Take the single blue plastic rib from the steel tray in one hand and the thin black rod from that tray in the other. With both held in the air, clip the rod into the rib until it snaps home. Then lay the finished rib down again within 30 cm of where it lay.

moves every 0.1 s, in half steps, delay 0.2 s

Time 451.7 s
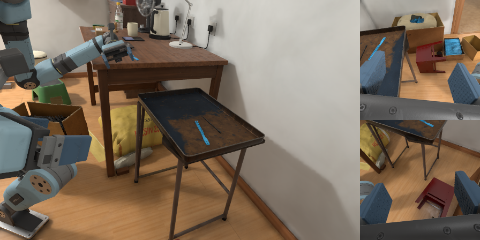C530 R462556319545547576588492452094e361593271 L447567472544525414412530463094e342598479

hold
Le486488520
Le466466550
Le457452570
Le460446574
Le463442571
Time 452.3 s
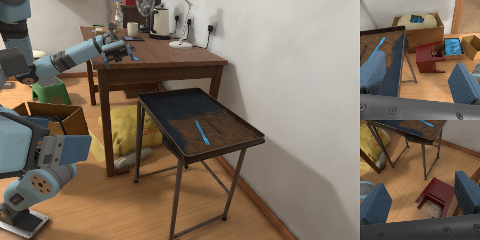C530 R462556319545547576588492452094e361593271 L447567472544525414412530463094e336591488

Le468436571
Le473434569
Le478432567
Le484430563
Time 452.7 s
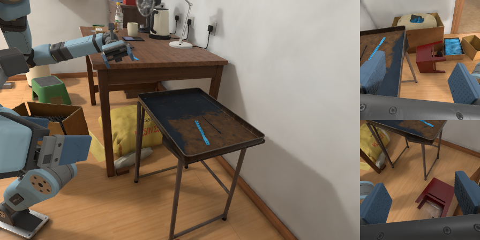C530 R462556319545547576588492452094e361593271 L447567472544525414412530463094e329577504

Le491444549
hold
hold
hold
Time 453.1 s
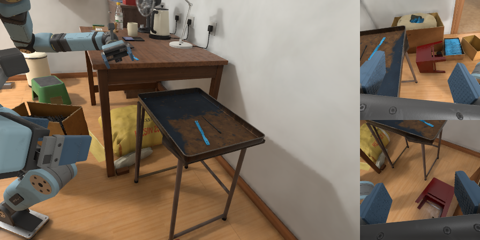C530 R462556319545547576588492452094e361593271 L447567472544525414412530463094e327566514

L520488494503500503476
L544478485506502507500
L570480477508504510500
L589484473510502511500
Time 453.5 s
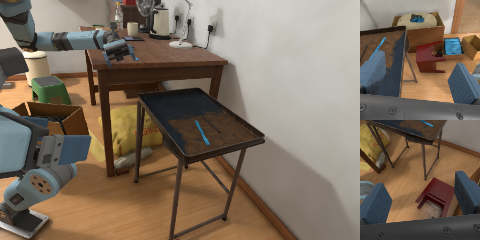C530 R462556319545547576588492452094e361593271 L452564470543528414411529465080e333565518

L597488470510502511500e626458562
L600492469509502513500
L600496469511502514500
L600500469511504514500
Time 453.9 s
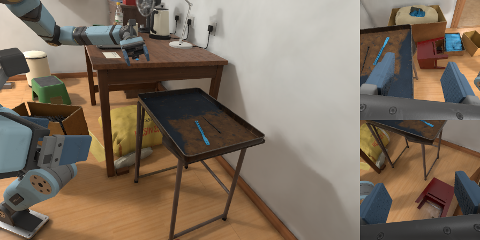C530 R462556319545547576588492452094e361593271 L473562463538538416408522469070e360556532

L601504467509504513500
L598506468510502511500
L579506477509500509500e602428507
L560504484507500508500e582426504
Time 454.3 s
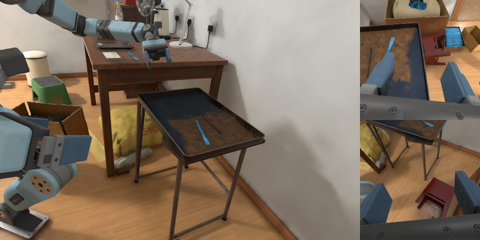C530 R462556319545547576588492452094e361593271 L495562456531548418405515473070e390542536

L551506486506500507500e569452494
L552508487506500507500e555500481
L555512486506502507500e552544464
L557514482506502507500e553568452
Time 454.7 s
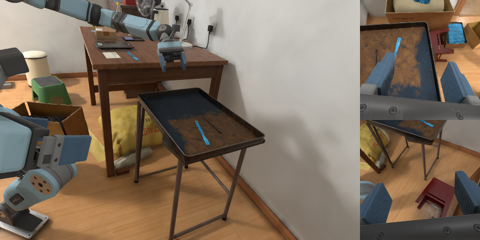C530 R462556319545547576588492452094e361593271 L507563452527554421404511474070e406534535

L560516479507502508500e555572442
L570526477509502509500e568562432
L582536474510502511500
L571544475508502510500
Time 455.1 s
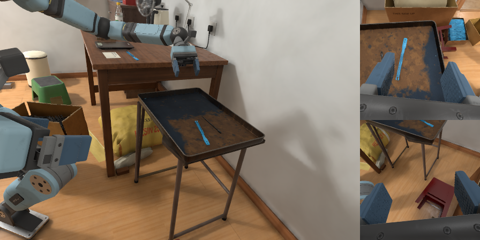C530 R462556319545547576588492452094e361593271 L524569447521561424403505477070e419548522

L550546483507502508500
L526540492506500505500
L510530498503500503500
L502516501
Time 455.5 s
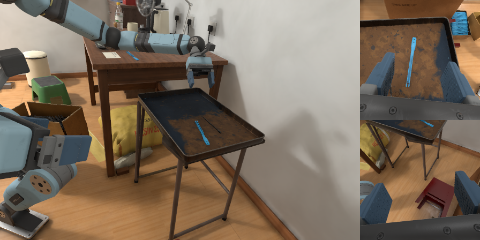C530 R462556319545547576588492452094e361593271 L533577444517566427402501478070e431554510

L500504500502500501500
L500500500
hold
R500500500
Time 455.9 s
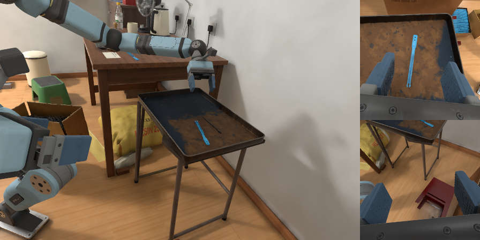C530 R462556319545547576588492452094e361593271 L533579444516567427402500479070e431554509

Le501482512
Le505460522
Le506450525
Le507450523
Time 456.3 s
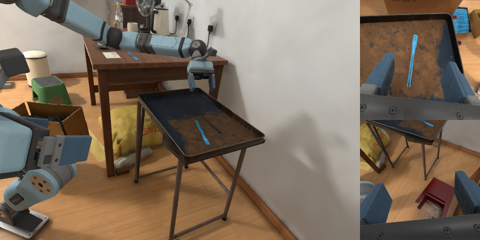C530 R462556319545547576588492452094e361593271 L533579444516567427402500479070e432550511

Le509452519
Le508454517
Le509456513
Le510456511
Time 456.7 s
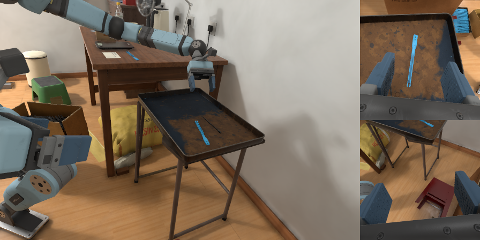C530 R462556319545547576588492452094e361593271 L533579444516567427402500479070e434539515

Le509460509
Le508464506
hold
Le504488502
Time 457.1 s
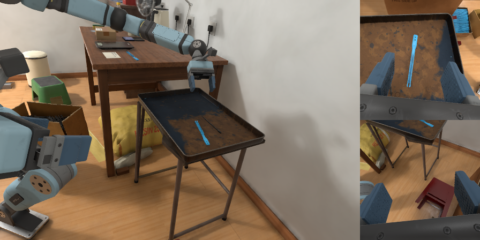C530 R462556319545547576588492452094e361593271 L533579444516567427402500479070e436530517

hold
hold
hold
L501524498500500500460
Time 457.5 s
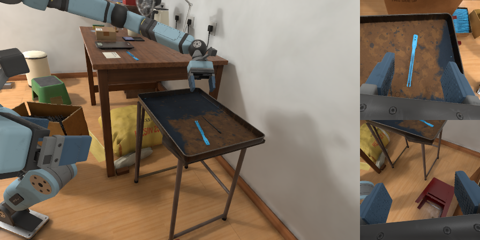C530 R462556319545547576588492452094e361593271 L533579444516567427402500479070e436529517

L503552497500500500460
L506578496498500499460
L506594496498500499475
L505602494
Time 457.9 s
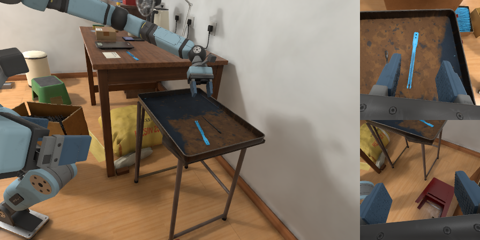C530 R462556319545547576588492452094e361593271 L534589443516566427402500479032e437534515

L507598494
L504584495e510536467
L503566497
L503544499
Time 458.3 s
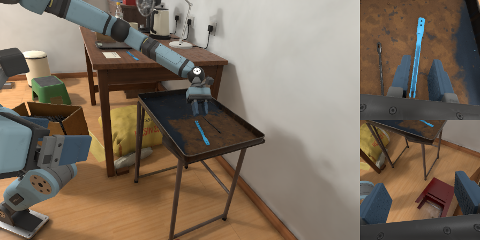C530 R463556319545547576588492452094e361593271 L535611442516566426402500479028e440544507

L500530500
L500518500
L500510500500498500500
L500504500
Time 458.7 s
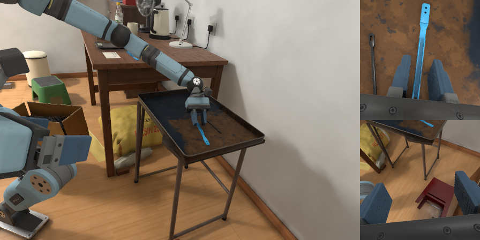C530 R462556319545547576588492452094e361593271 L536618442516566427402500479028e441548503

hold
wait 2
L498504499502500501472
hold
L500502500500500500500
